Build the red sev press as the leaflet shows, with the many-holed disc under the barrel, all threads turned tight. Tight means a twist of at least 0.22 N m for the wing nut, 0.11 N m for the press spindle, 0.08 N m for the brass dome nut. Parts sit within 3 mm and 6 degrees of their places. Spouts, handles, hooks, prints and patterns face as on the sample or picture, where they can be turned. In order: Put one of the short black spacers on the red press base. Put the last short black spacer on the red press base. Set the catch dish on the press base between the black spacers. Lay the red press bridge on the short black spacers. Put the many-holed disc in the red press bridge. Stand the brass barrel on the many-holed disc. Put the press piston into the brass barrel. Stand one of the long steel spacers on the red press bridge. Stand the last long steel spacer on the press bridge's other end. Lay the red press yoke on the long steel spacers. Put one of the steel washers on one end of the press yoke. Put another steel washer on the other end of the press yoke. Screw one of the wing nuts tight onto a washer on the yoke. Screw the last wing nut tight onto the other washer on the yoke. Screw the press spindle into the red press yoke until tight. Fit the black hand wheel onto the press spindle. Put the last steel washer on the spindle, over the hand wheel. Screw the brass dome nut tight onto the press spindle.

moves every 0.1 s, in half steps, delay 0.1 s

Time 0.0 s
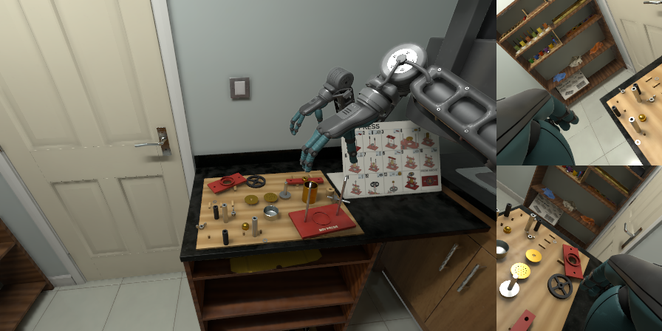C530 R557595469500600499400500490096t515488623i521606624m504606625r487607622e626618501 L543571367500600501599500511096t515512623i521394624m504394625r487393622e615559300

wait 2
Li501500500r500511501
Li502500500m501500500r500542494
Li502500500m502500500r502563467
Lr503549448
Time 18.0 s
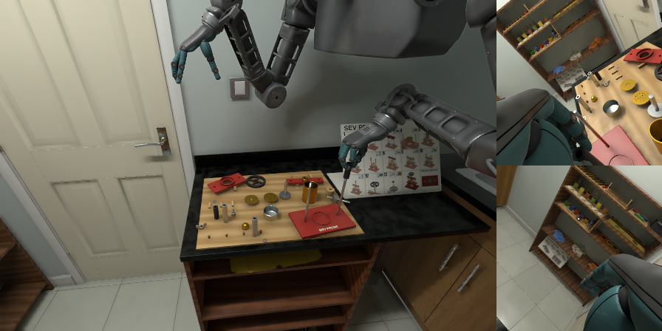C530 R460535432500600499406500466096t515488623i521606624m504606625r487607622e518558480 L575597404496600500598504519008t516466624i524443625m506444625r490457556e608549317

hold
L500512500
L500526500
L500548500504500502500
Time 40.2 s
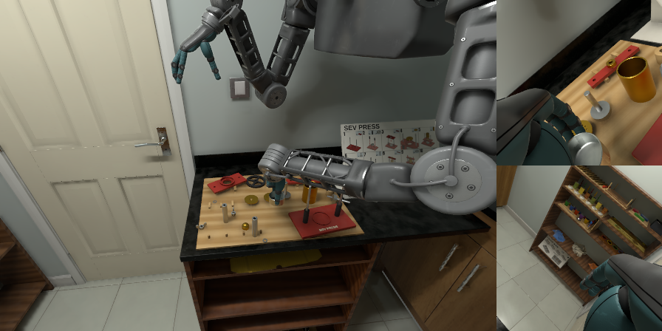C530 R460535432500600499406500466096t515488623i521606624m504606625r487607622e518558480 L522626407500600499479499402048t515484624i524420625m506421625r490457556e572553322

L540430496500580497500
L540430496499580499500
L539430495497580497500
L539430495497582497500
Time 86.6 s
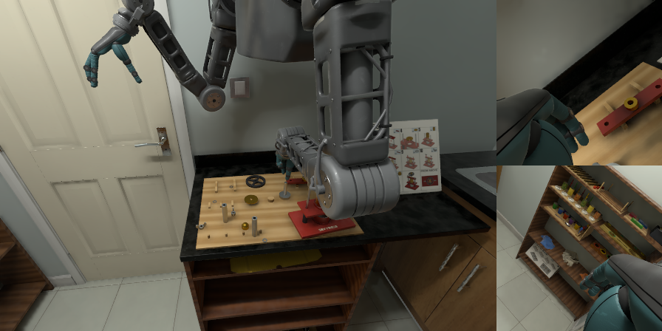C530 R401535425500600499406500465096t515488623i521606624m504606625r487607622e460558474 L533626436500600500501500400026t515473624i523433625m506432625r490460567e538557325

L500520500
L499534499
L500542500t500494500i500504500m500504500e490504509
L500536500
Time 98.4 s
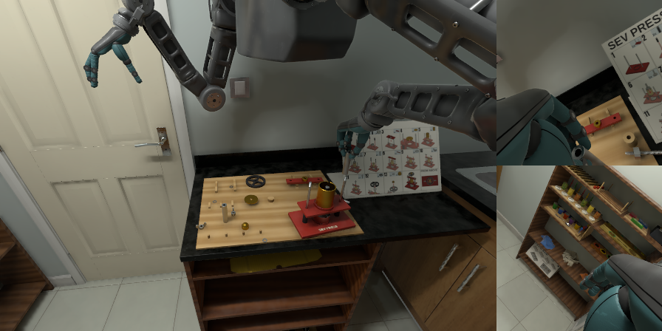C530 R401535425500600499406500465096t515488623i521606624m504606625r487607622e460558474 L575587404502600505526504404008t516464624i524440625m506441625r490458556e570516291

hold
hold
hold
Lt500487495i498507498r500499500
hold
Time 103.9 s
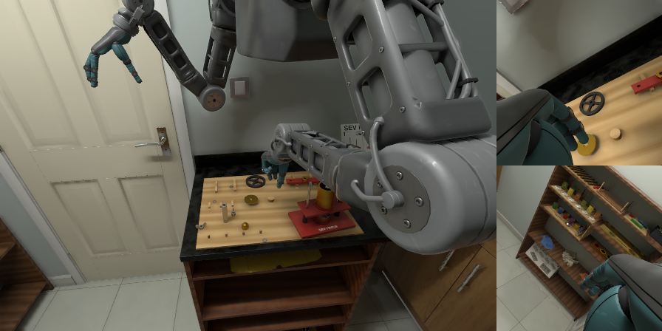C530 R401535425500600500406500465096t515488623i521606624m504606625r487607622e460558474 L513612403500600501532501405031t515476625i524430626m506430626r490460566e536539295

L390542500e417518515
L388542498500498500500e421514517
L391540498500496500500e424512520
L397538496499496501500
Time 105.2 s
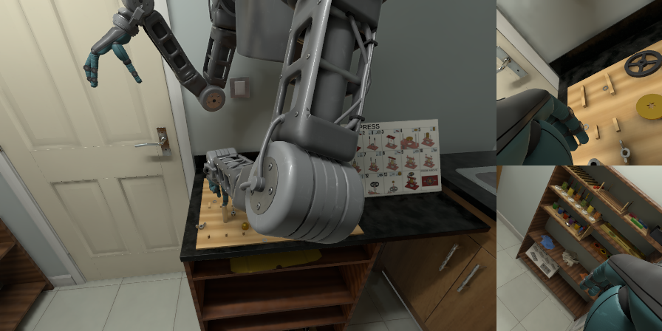C530 R401535425500600499406500465096t515488623i521606624m504606625r487607622e460558474 L475627402500600500536500407031t515476625i524430626m506430626r490460566e511543301

L503534500
L500540500t500493500i500508500m500507500
L500536500t500487500i500513500m500513500
L500522500t500490500i500507500m500509500
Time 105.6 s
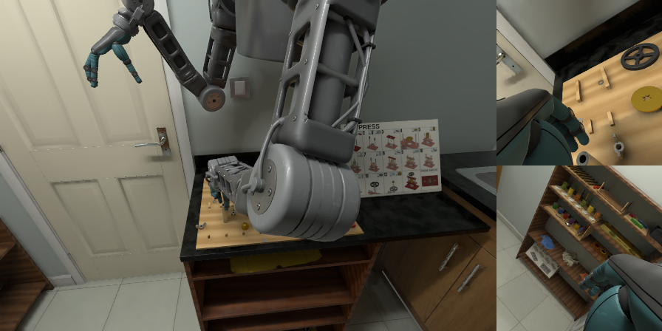C530 R401535425500600500406500465096t515488623i521606624m504606625r487607622e460558474 L475634402500600500535500406018t515470625i524437626m506436626r490460566e511545304

L500510500t500494499i499504499m500503499
L500504500t501489496i499506497m500504497r500499498
Lt501483494i498509497m500508496r500500497
Lr500500497
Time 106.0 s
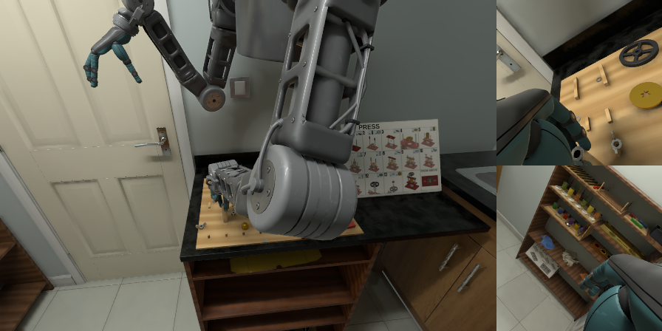C530 R401535425500600499406500465096t515488623i521606624m504606625r487607622e460558474 L475636402500600500535500406009t516465624i524441625m506439625r490459564e511545304

Lt500490497i499505499m500506498r500500497
Lr500500497
L500498500r500500497
L500490500r500499497
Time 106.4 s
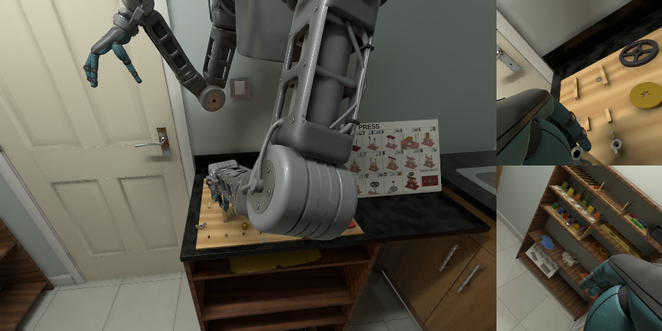C530 R401535425500600499406500465096t515488623i521606624m504606625r487607622e460558474 L475635402500600500535500406010t515465624i524441625m507439625r490460560e511545304

L500478500
L504454499r500499498
L516432499500498500500
L540426496500492500500t501488496i499506498r500499498
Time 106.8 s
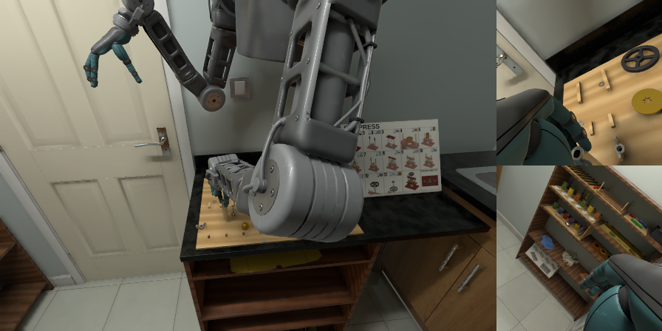C530 R401535425500600499406500465096t515488623i521606624m504606625r487607622e460558474 L476627402500600500536500407010t515465624i524441625m507439625r490458557e513543301

L565434495500488500500t501486496m499507497
L585442493500486500500t501485494i498507497m499508496r500499499
L591446494500484500500
L594448494500484500500t501485494i498508497m500509496e592480482
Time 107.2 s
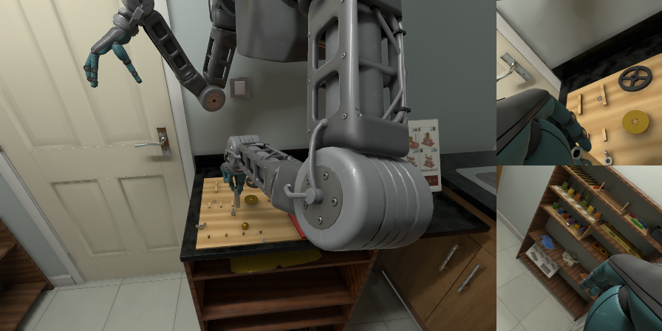C530 R401535425500600499406500465096t515488623i521606624m504606625r487607622e460558474 L492614401500600501545500410008t516464624i524442625m506439625r490457556e530541296

L595448492499484501500t501485495e589474485
L594448494500484503500e587468486
L595448495501482501500e587462489
L594448494500482500500
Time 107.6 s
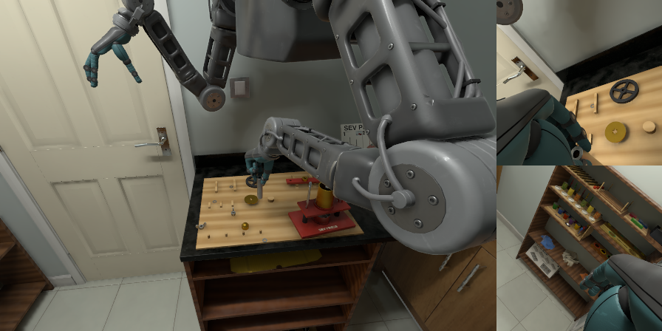C530 R401535425500600499406500465096t515488623i521606624m504606625r487607622e460558474 L511604400499600501555501416008t515465624i524443625m506440625r490457556e548535293

L595448492500484500500
L594448494501484501500
L594450494500484503500
L591454494499484501500
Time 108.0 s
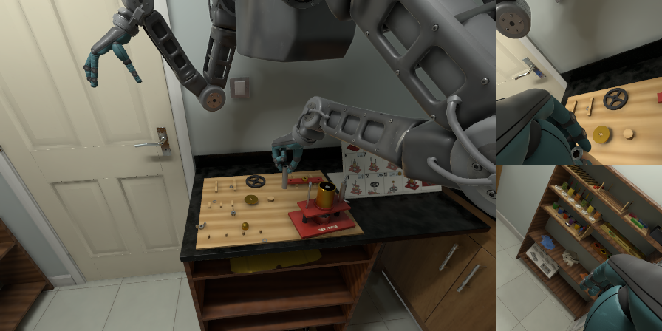C530 R401535425500600499406500465096t515488623i521606624m504606625r487607622e460558474 L531593398499600502564502423008t515464624i524443625m506440625r490457556e563524291

L588462493500484500500t500484495i499507498
L568476495501488501500
L547488498500492503500
L521498497499496501500
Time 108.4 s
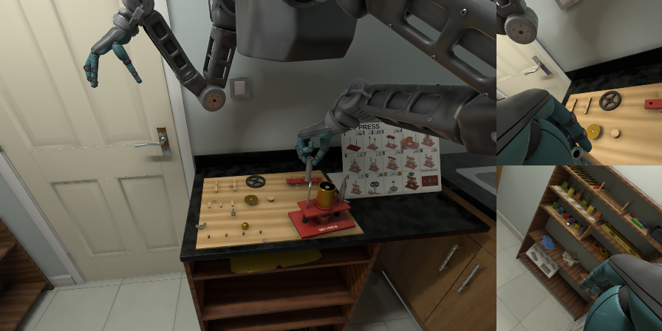C530 R401535425500600499406500465096t515488623i521606624m504606625r487607622e460558474 L545587397498600502570503429008t515464624i524443625m506439625r490457556e569516291

hold
hold
L499500501
hold
hold
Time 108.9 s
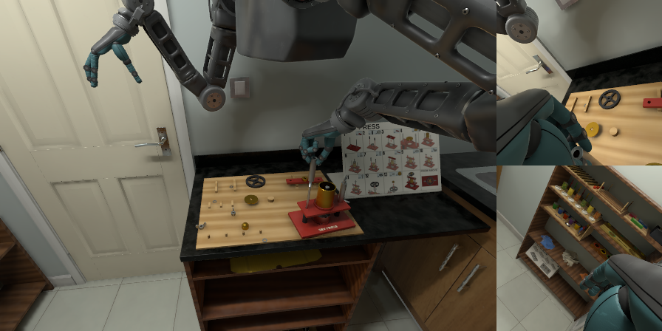C530 R401535425500600499406500465096t515488623i521606624m504606625r487607622e460558474 L546587397498600501571502429008t515464624i524443625m506439625r490457556e570516291

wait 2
L500502500501500499500
hold
L500504500501500499500
L500506500
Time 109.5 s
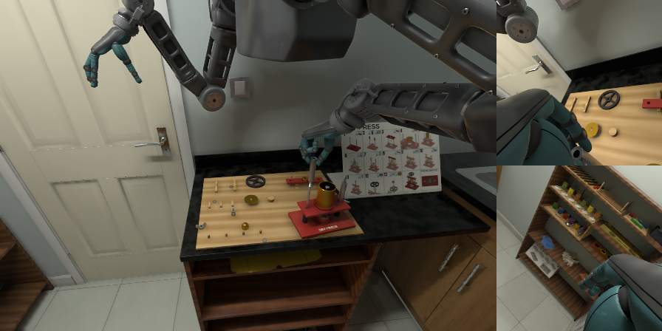C530 R401535425500600499406500465096t515488623i521606624m504606625r487607622e460558474 L547587397499600502571502430008t515464624i524443625m506439625r490457556e570516290

L500508500
L500510500
L500512500
L499510499
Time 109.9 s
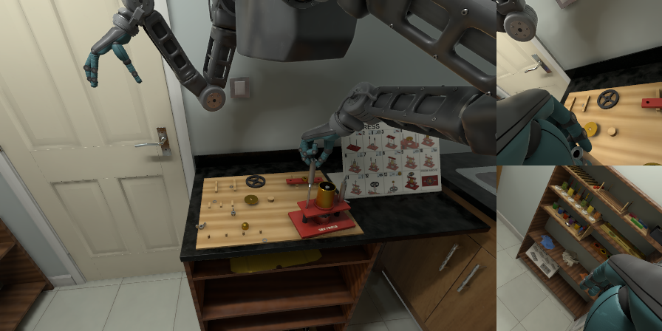C530 R401535425500600499406500465096t515488623i521606624m504606625r487607622e460558474 L547590397499600502571502430008t515464624i524443625m506439625r490457556e569517291

L500508500
L500504500
hold
hold
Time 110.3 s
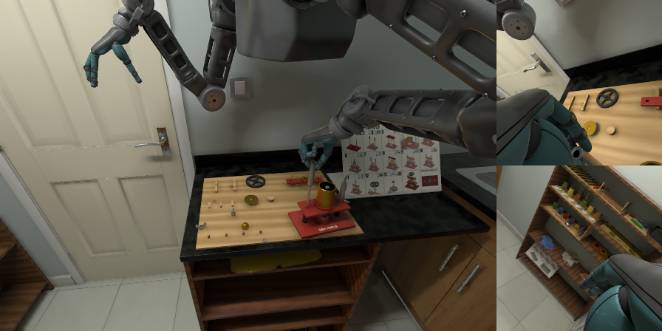C530 R401535425500600499406500465096t515488623i521606624m504606625r487607622e460558474 L546591397499600502571502430008t515464624i524443625m506439625r490457556e569517291

L500510500
L500524500e490514501
L500546500
L500562500t500487495i499505498m500508497
L500572500t500488496i499504499m500507498
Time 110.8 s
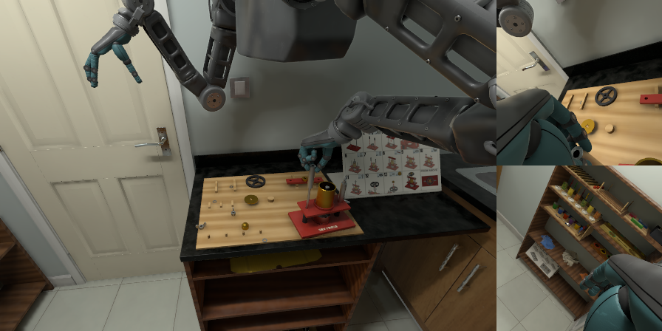C530 R401535425500600499406500465096t515488623i521606624m504606625r487607622e460558474 L546597397499600502571502430008t515464624i524443625m506439625r490457556e568521292

L500572500
L500566500t500489496i499503499
L500556500t500488496i498505498m499509496
L499538499t501486495i498506498
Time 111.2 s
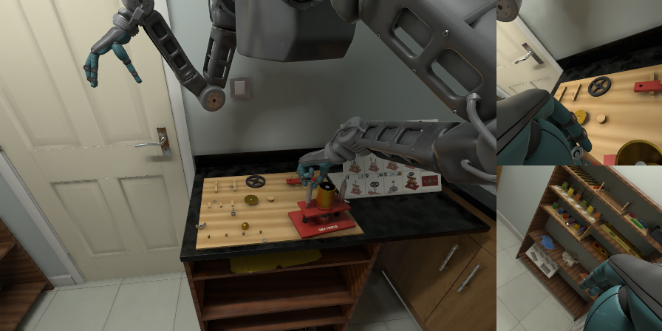C530 R401535425500600500406500465096t515488623i521606624m504606625r487607622e460558474 L547611397499600502571502429009t515464624i524442625m506439626r490457556e567526296

L500520500t501489496i499504498m500507497
L500508500t500496499i500501500m501502500
Lt500501500i501499500m501498500
Lt500503500i500497500m500496500
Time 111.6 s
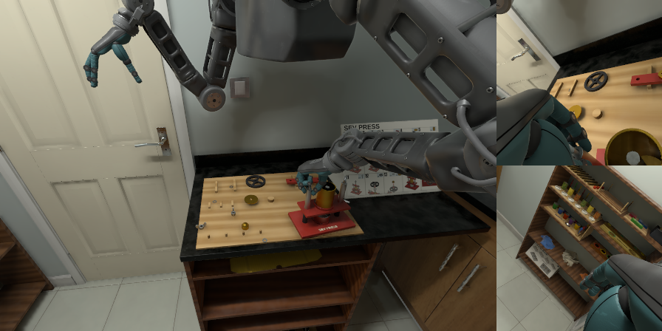C530 R401535425500600499406500465096t515488623i521606624m504606625r487607622e460558474 L546615397499600502571502429010t515465624i524442625m506439626r490457556e566527296

Lt500505500i500495500m500495500
Lt500508500i500490500m500493500r500502504
Lt500506500i500493500m500497500r500503506
Lr500502508
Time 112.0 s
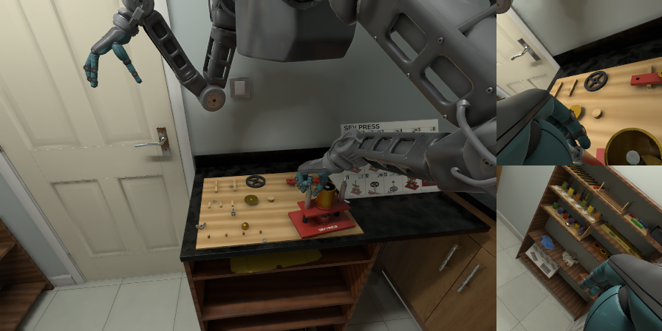C530 R401535425500600499406500465096t515488623i521606624m504606625r487607622e460558474 L546615397500600502571502429024t515472624i524434625m506432626r490459558e566527296

hold
Lr500500504
hold
hold
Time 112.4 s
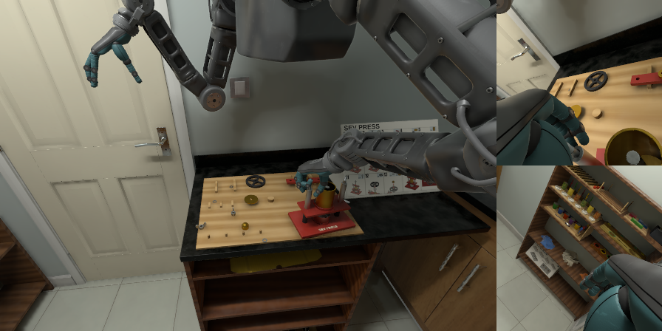C530 R401535425500600499406500465096t515488623i521606624m504606625r487607622e460558474 L546615397500600502571502429026t515474624i524432625m506432626r490460566e566527296

L500484500
L500466503t500507500i499494500m500494500
L504450513501504499500t500509500i499491500m500491500
L507446529500512500500i500493500
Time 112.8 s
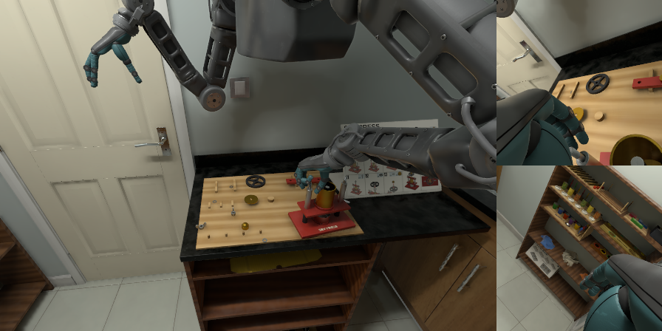C530 R401535425500600499406500465096t515488623i521606624m504606625r487607622e460558474 L547610398500600503570502429037t515479624i523427625m506427626r490460566e567525295

L511470557500520500500
L514502581500528500500e492558548
L516530596500532500500e482576564
L518544594499534499500e476576570
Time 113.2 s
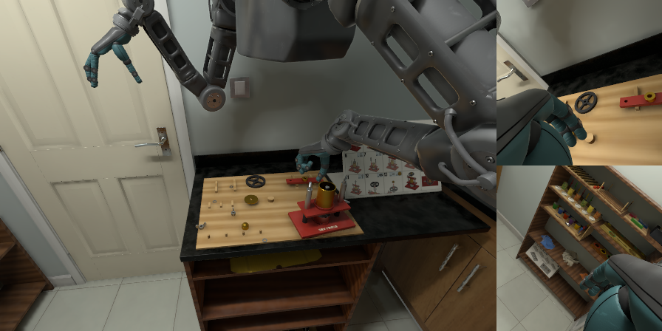C530 R401535425500600500406500465096t515488623i521606624m504606625r487607622e460558474 L549608412499600502557502418044t515482624i524424625m506423626r490460566e566535303

L518554592499532499500e473572575
L516558590500532500500e468566578
L516560590500532500500e463562579
L516558590499530499500e459556583
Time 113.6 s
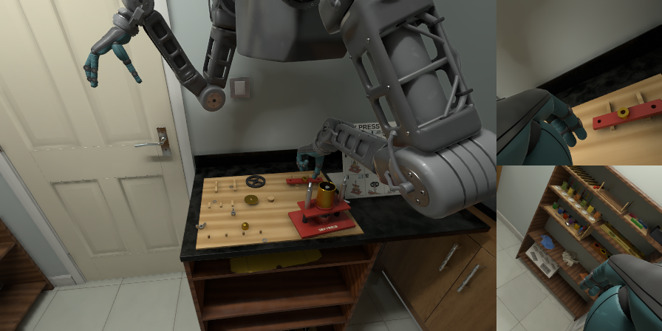C530 R401535425500600500406500465096t515488623i521606624m504606625r487607622e460558474 L553620431499600501536502407044t515482624i524424625m506423626r490460566e560549319

L516558590500530497500
L517558587500530497500
L517558584500532500500
L515554583500530500500
